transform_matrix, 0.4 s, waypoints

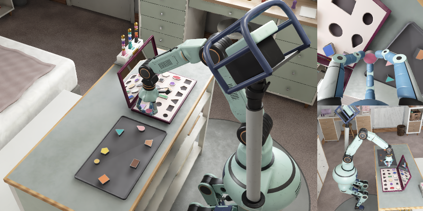R 461 -28 61, 1 0 -100, -4 100 0, 28, tips 0 -22 146, 20 11 145, -19 11 145. Base. Camera -97 1076 1272, 30 -66 -69, -90 -44 2
matrix: -0.999 -0.037 0.009 0.461 -0.037 0.999 0.005 -0.028 -0.009 0.004 -1.000 0.061; gripper: 0.028; thumb: 0.000 -0.022 0.146; index: 0.020 0.011 0.145; middle: -0.019 0.011 0.145
base: 0.000 0.000 0.000

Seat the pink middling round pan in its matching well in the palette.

matrix: -1.000 0.002 0.003 0.458 0.002 1.000 -0.005 -0.119 -0.003 -0.005 -1.000 0.055; gripper: 0.013; thumb: 0.000 -0.015 0.143; index: 0.010 0.006 0.141; middle: -0.009 0.005 0.141
